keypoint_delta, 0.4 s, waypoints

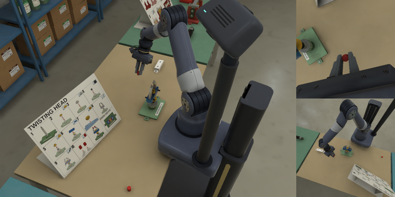R -50 1027 1179, -23 93 -30, -79 0 61, 17. Base. Camera 1152, 0 73 69, 100 0 0

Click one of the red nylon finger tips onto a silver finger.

R572414403490499508516499486 B500500500
